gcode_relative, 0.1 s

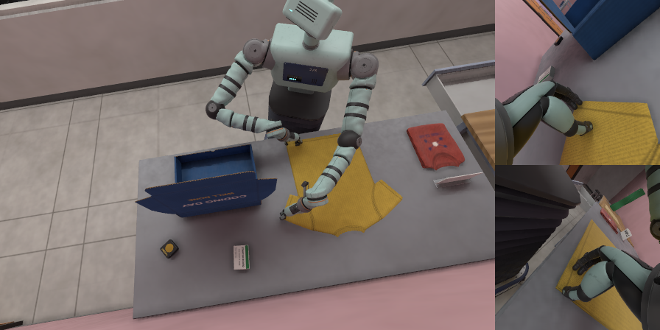R 322 13 813, -1 1 -100, -32 95 2, 34, tips 13 16 104, 18 62 105, 3 63 105. L 680 67 813, 0 0 -100, -63 78 0, 34, tips 13 -16 104, 18 -63 105, 4 -64 105. Base. Camera 928 5 1889, -37 -15 -92, -26 96 -6

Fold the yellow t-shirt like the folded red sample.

T1 G91 G1 X0.1 Y1.1 Z-0.2 A0.0 B0.0 C0.0 S0.0
T1 M100 (thumb) 1.2 8.8 -4.6
T1 M100 (index) -0.5 -6.1 -2.5
T1 M100 (middle) 0.0 -3.3 -1.2
T2 G91 G1 X-0.4 Y0.5 Z0.4 A0.0 B0.0 C0.0 S0.1
T2 M100 (thumb) 1.0 -9.3 -3.9
T2 M100 (index) -0.5 6.3 -2.0
T2 M100 (middle) 0.0 3.3 -0.6
